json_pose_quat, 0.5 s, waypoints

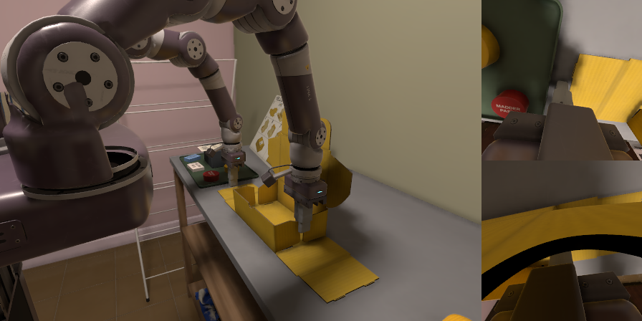R 473 -109 904, 0 0 -100, -9 -100 0, 2. L 505 289 862, -1 0 -100, -9 -100 0, 0. Base. Camera 59 -542 1272, 47 82 -33, 86 -51 -3
{"right": {"position": [0.473, -0.109, 0.904], "rotation": [0.001, -0.999, 0.043, -0.001], "gripper": 0.002}, "left": {"position": [0.505, 0.289, 0.862], "rotation": [0.001, 0.999, -0.045, -0.003], "gripper": 0.000}, "base": [0.000, 0.000, 0.000]}

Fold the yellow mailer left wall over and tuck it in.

{"right": {"position": [0.471, -0.109, 0.897], "rotation": [0.001, -0.999, 0.041, 0.001], "gripper": 0.000}, "left": {"position": [0.505, 0.283, 0.860]}}
